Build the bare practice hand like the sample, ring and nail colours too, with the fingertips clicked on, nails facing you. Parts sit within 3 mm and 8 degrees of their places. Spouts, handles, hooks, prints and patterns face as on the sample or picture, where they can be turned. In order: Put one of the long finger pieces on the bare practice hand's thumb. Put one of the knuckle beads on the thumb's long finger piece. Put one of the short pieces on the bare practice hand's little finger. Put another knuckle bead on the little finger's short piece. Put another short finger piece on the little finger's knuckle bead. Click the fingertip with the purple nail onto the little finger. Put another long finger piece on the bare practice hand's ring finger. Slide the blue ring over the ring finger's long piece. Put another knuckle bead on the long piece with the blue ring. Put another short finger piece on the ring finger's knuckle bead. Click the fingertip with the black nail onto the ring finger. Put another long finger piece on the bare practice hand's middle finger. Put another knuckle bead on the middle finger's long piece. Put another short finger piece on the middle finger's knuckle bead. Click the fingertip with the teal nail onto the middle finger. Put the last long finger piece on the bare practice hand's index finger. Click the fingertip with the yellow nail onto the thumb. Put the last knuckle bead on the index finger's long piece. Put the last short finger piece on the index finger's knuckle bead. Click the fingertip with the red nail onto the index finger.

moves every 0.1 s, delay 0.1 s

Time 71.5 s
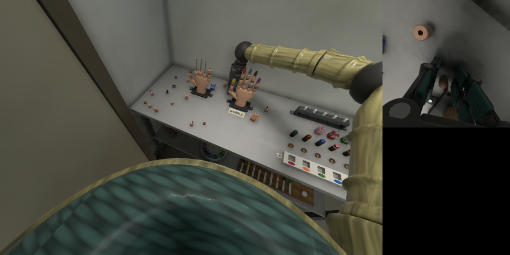C556 R564647420498600491598500481020e623559325

R500499500
R500492500
R500483500500501500500
R499474500500505500500e501488498
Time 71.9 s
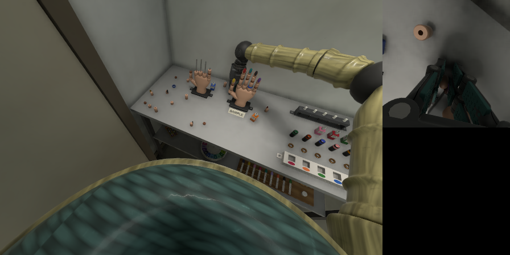C556 R564646420498600491598500481016e623558324

R500469500500511500500e503484495
R500468499501515499500e503482495
R499467499501517499500
R499467499501518500500
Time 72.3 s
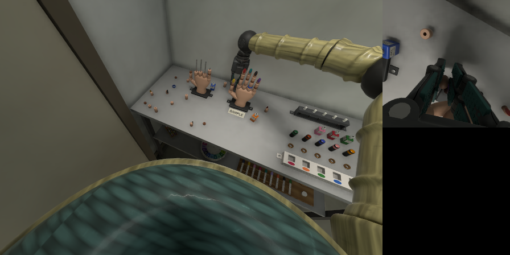C556 R564634420498600493594500467016e624551323

R499468499501518500500
R499468499501518500500e501481494
R498467499501519500500e501482494
R498468498500518500500e500482494
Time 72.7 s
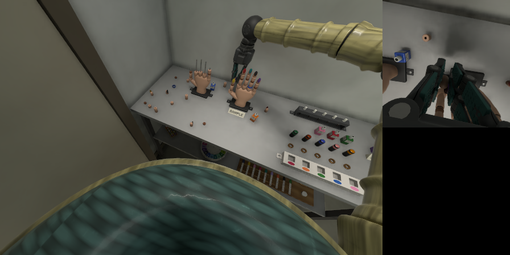C556 R563619420496600495582500442016e625542320

R498468498500518500500e499480494
R496468497500518500500e498480494
R494468497501518500500e498480493
R492470496501518500500e497480494
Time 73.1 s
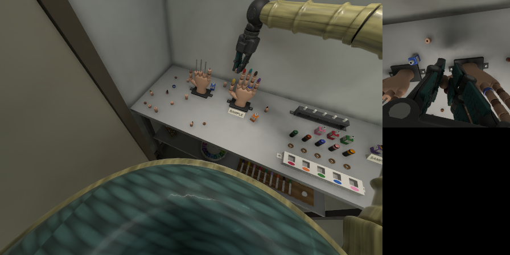C556 R562605419495600497563501422016e625534317

R488472495500518501500e495480495
R480478497500518501500e491483499
R473486499500518501500e487487503
R469490502500518500500e482488506
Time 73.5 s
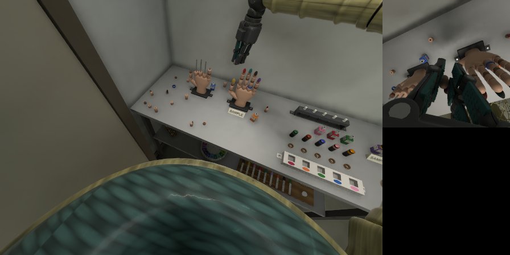C556 R557593417494600500539502408016e623525315

R469493502500518501500e482490507
R468494502501519501500e482490506
R468495501501519501500e482490506
R467499499500518501500e482492506
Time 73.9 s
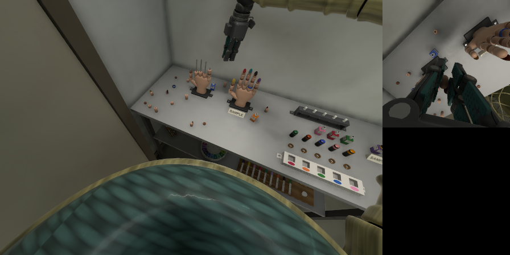C556 R543590418493600502512503401016e615520318

R469504498500517502500
R475511499500512502500
R483517500500506501500
R491520500500502500500
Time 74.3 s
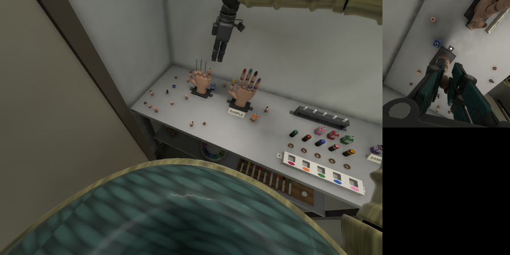C556 R530591417492600504488503401016e607518320

R497517500
R500508499
R500502499
R500500500
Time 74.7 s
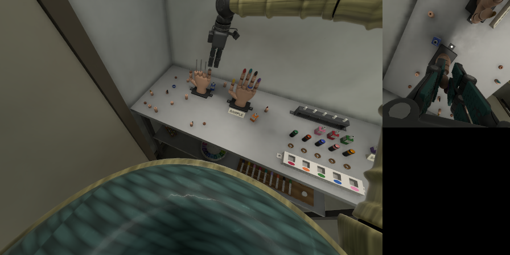C556 R528598417492600504486503401016e606520322

hold
hold
R501501501498499499500e497505504
R501503502496497498500e493507507
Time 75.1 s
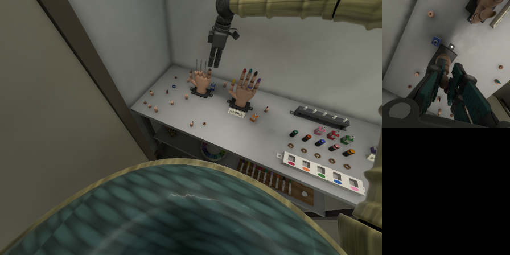C556 R528598417492600504486503401016e606520322

R500505502497498498500
R499504501
R499502499
R500503499
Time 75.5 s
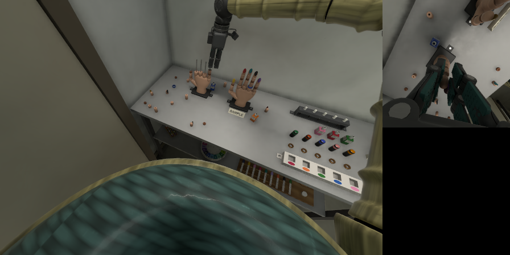C556 R528600418494600500488499401016e604522324

R500504500
R500505500
hold
hold
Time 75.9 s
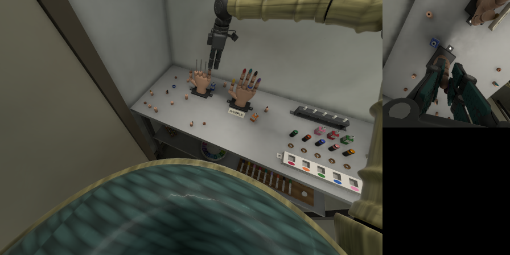C556 R528601418494600501488500401016e604522324

R500501500
R500498500
R500496500
R500494500
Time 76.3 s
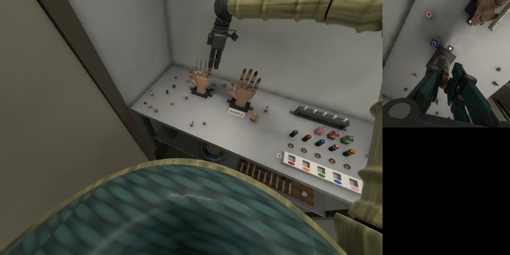C556 R528601418494600500488500401016e604522324

hold
hold
R499500500
hold
hold
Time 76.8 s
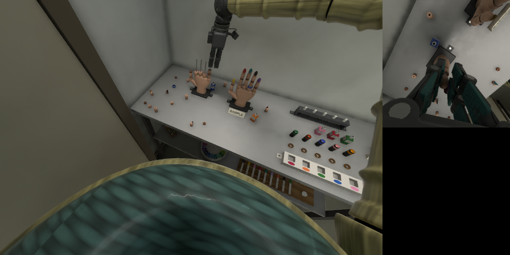C556 R528599418494600500488500401016e604521324

hold
R500501500500498500500
R500503500500496500500e502506502
R500503500
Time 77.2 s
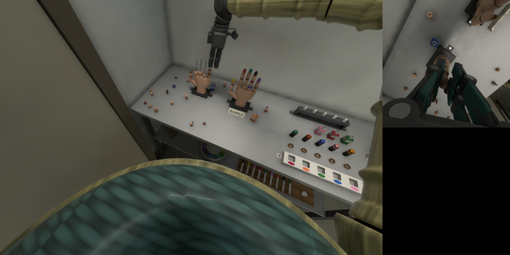C556 R528600418494600500490500400016e604521324

R500503500500499500500
R499503500
R499504500
R499503500
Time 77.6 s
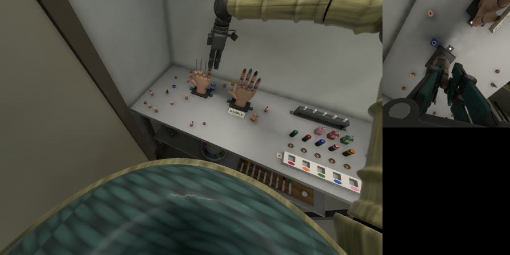C556 R528601418494600500492500400016e604523324

R500502500
hold
hold
R500504500
R500507500
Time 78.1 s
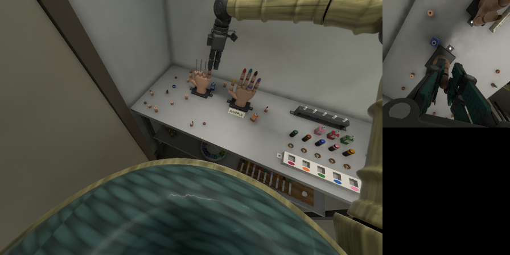C556 R528602418494600500492499400016e604523325

R500508500
R500509501
R500512501
R500513501
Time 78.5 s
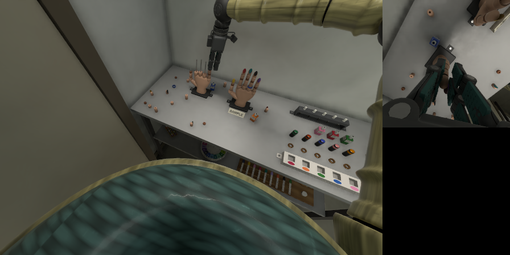C556 R528603418493600500492500400016e604523325

hold
hold
R500507501
R500504501
R500501501
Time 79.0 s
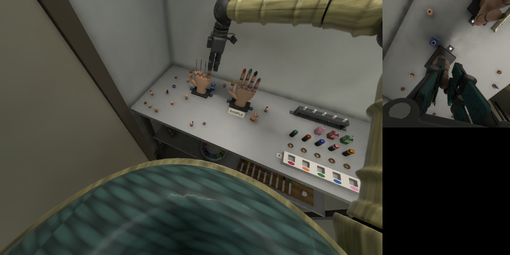C556 R528604418493600500492500400016e604524325

R500498501
hold
hold
R500498501500500500517
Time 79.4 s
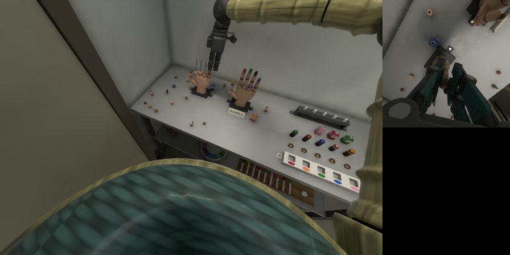C556 R528604417494600500492499400016e604523325

hold
R500491501e502500499
R501483500
R503474501
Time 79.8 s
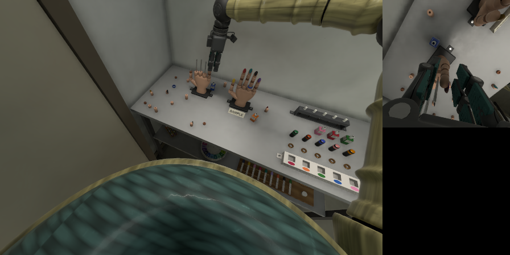C556 R528602418494600499492499400033e604523325

R507471503500501500500
R522483510500504499500e505497496
R536501518500507499503e508507500
R537520525499508499500e504516506
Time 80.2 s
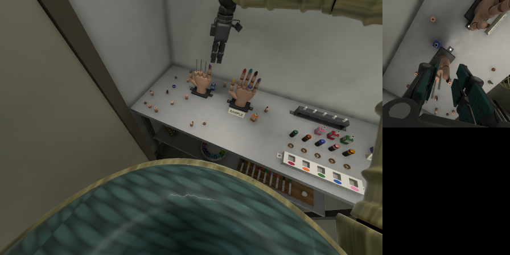C556 R533592420495600500490500401033e605520323

R528532528500508498500e496522512
R515541526500508497500e490526516
R507546523500508498500e487527517
R503550520500508498500e486528516
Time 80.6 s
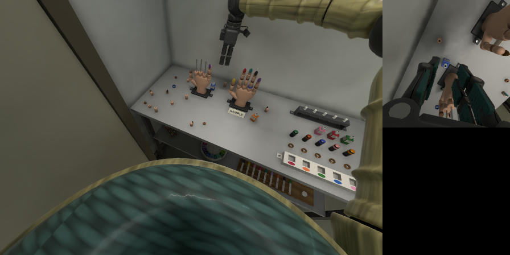C556 R545604431497600499478499403036e604529327

R501551516501508498500e487528515
R499548512501507498500e489526512
R499541509501506498500e490522510
R499531505501504499500
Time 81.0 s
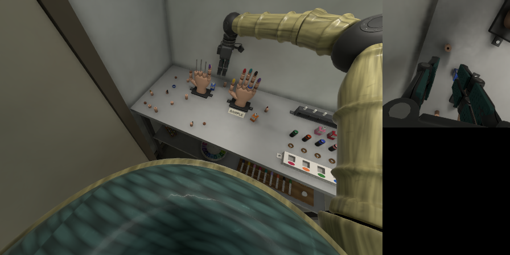C556 R546625438499600499467499406036e598541333

R499520502
R499509500
hold
R500500500
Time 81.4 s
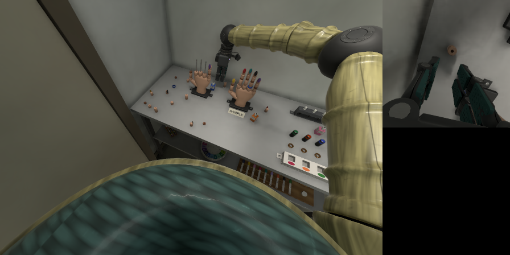C556 R546635440500600500463500407036e596546335

hold
R501501499
R504504498
R508508496
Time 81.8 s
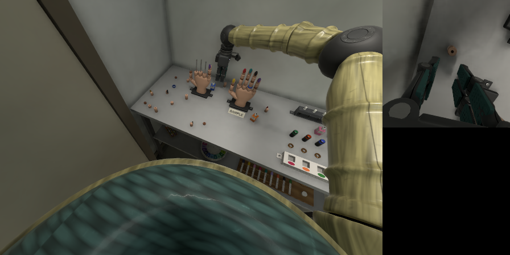C556 R546636440500600500463500407036e596546335

R511513495
R512516495
R508515497
R504512498e504509501
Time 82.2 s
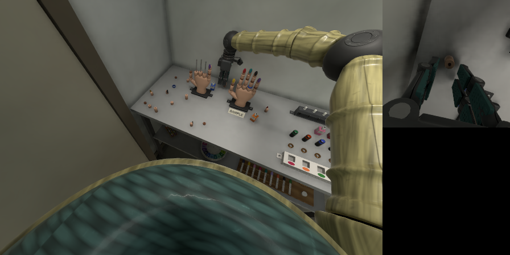C556 R551642438500600500463500407036e600547334

R501507499
hold
hold
hold
hold
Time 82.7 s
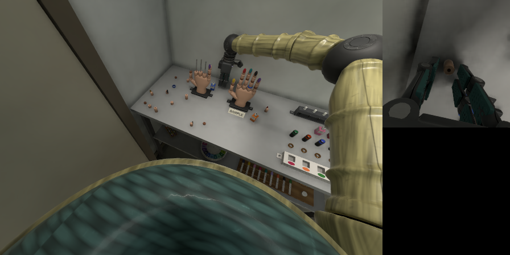C556 R551644437500600500463500407036e601549334

R500500500500500500464
hold
hold
hold
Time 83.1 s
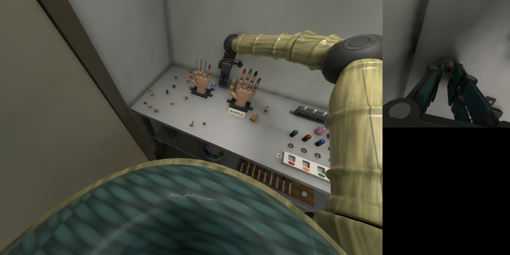C556 R551644437500600500463500407017e601549334

R499498500
R499491500
R499481499
R496468498500501500500
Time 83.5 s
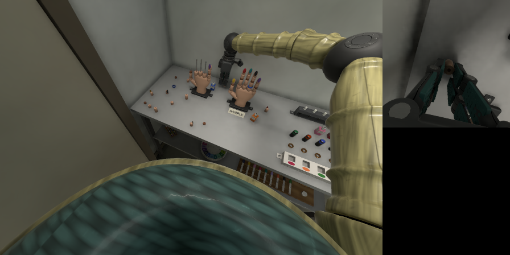C556 R551642437500600500463500407017e601548334

R491458497e497477496
R484451497499502500500e493475496
R478450498e488475497
R473452498500502499500e484476499
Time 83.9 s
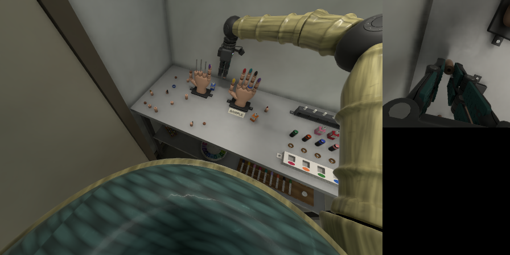C556 R547626437500600500462500408017e600539332

R470454498500502499500e481477499
R469454498500502500500e480478499
R467455496e479479499
R467457491500502500500e481477497
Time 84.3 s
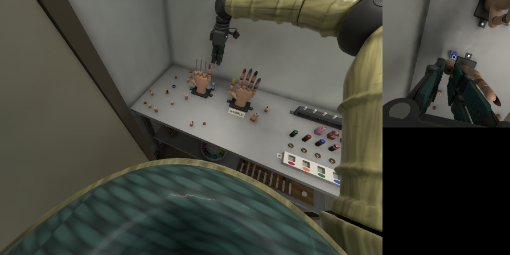C556 R533603435500600500459500409017e592528332

R466460485500502500500e484476495
R468470478499502500500e491477492
R472481474e498480490
R481495478500501501500e502488494
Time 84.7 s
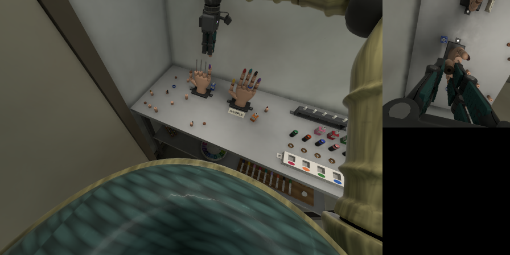C556 R519588428501600500456500410017e586518329

R490505485
R497506494
R500503499499500500500
hold
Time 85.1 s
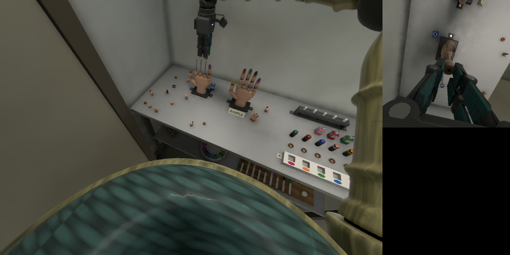C556 R515588422500600500456500410017e586514327

hold
R500502499
R500505499
R500505500
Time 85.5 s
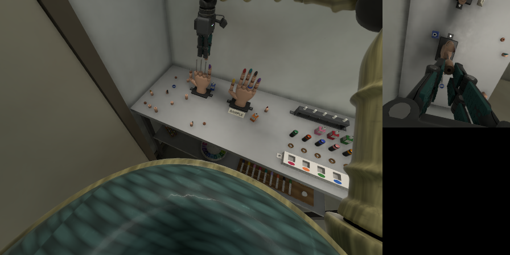C556 R515589422500600500456500410017e586515327

R500505501
R500505500
R500505500
R500503500
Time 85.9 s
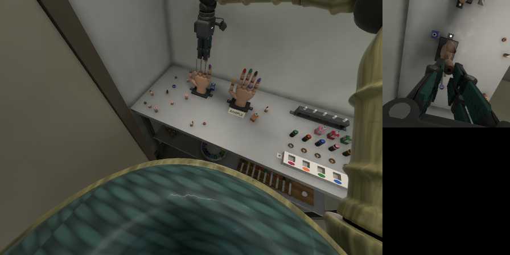C556 R515592422500600500456500410017e586516328

hold
hold
hold
R500507500
R500514500
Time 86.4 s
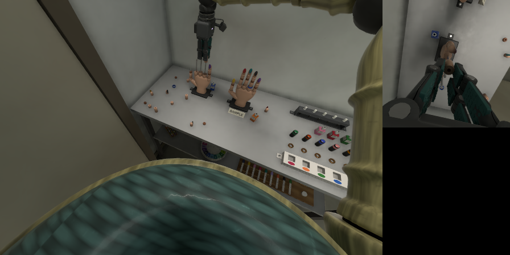C556 R515592422500600500456500410017e586516328

R500521500e503510504
R500524500e504513505
R500526500
R500524500
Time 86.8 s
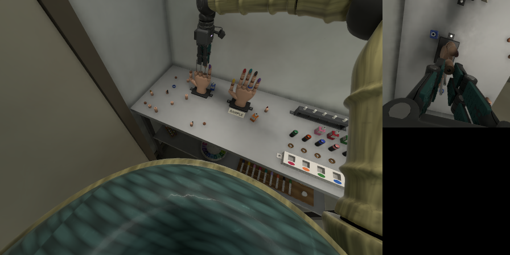C556 R515600422500600500456500410017e587520330

R500518500
R500512500
hold
R500501500
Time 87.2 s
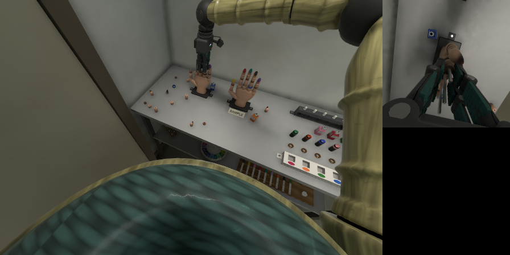C556 R515609422500600500456500410017e587523331

R500500500
hold
R500500500500500500515
hold
hold
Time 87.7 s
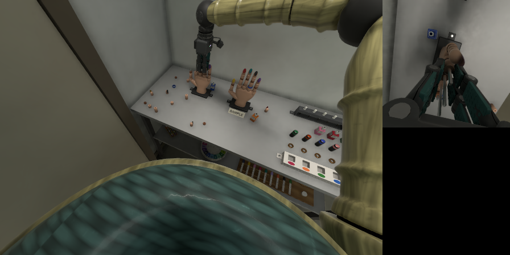C556 R515609422500600500456500410025e587523331

hold
R500498500
R500493500
R500485500
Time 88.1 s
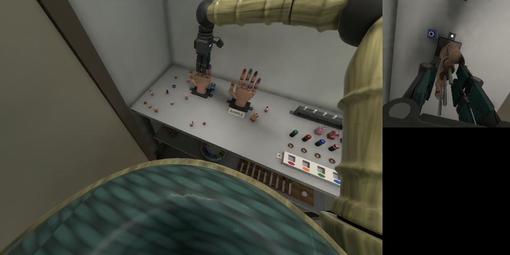C556 R515609422500600500456500410032e587523331

R500476499e501491496
R500470499e501490495
R500468500e499488494
R500467500e497487494
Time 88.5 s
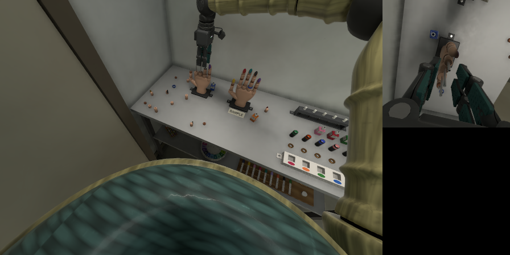C556 R515598422500600500456500410032e587519329

R499467500e497487494
R499469500e496488495
R500476500e497490496
R500484500e498494497
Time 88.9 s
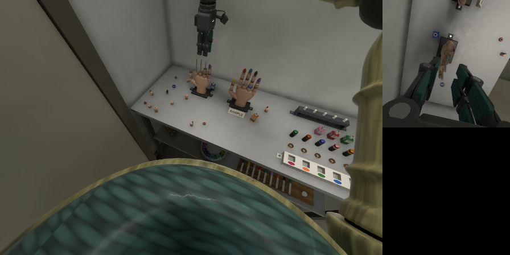C556 R515584422500600500456500410032e586514327

R500493500
R500498500
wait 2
B500500501
B501500509
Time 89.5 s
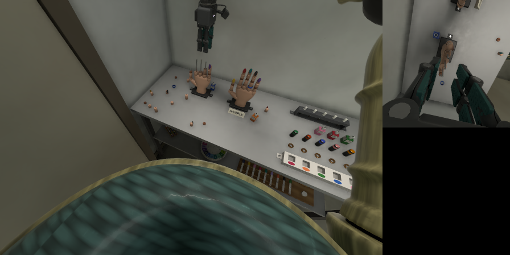C556 R515581422500600500456500410032e586512326

B503500524
R497500501 B506500541
R496501501 B508500554
B509500562
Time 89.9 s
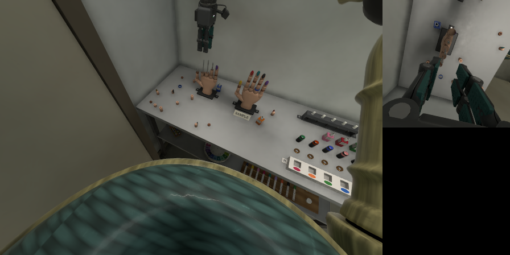C556 R515581422500600500456500410032e585512326

R499500500 B509501566
B509501565
R499500500 B508501558
B506500547
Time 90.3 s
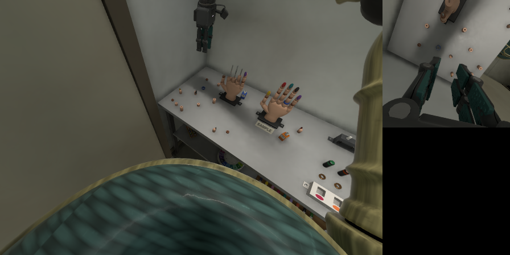C556 R514581422500600500456500410032e585512326

B504500533
R502499499 B502500516
R503499499
hold
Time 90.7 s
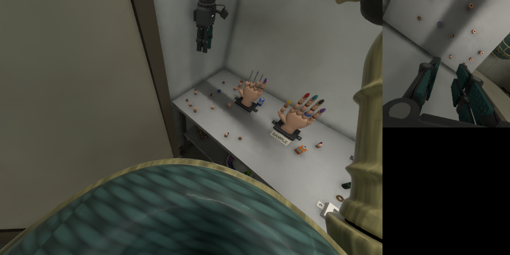C556 R515581422500600500456500410032e585512326

hold
hold
R504496499500500500509
R510493497
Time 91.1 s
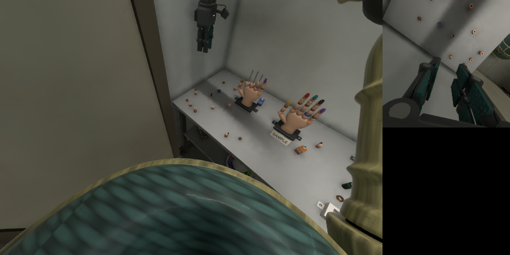C556 R515581422500600500456500410032e586512326

R519503497500498500500
R526520499500496500500
R527535502500496500500e523517501
R524541504500496500500e520522504
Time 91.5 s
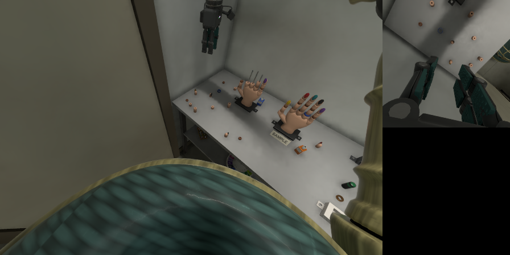C556 R523583422500600500458500409041e591512324

R519545504500495500500e515523506
R516546504500495500500e512522506
R514547504500496500500e510523506
R514547504500496500500e509525507
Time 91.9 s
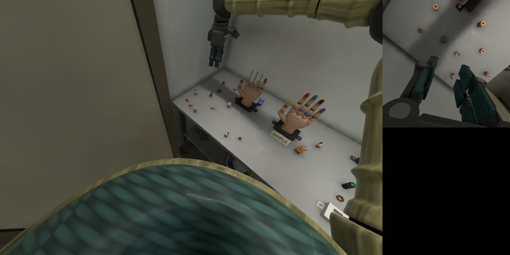C556 R532603423500600500465500407041e598522326

R512547504500495500500e508526507
R510547505501495500500e506525507
R507544504501496500500e503524507
R505537503500497500500e501521506
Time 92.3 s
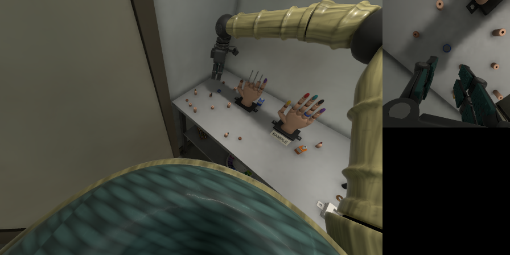C556 R537624425500600500471500404041e601533330

R503527502500498500500e500515505
R501517501e500509503
R500507500
R500502500
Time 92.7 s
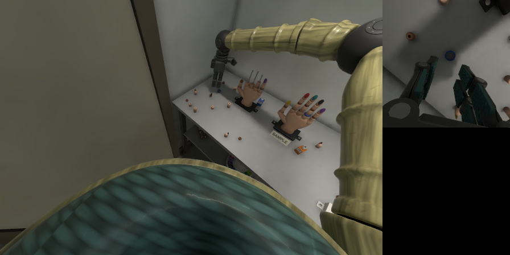C556 R538636426500600500474500403041e602540332

hold
hold
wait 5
R503503498
R508507496
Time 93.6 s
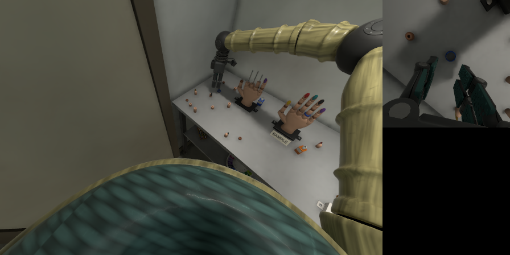C556 R539637426500600500474500403041e602540332

R514511494
R516513494
R515515495
R512515496e511509497
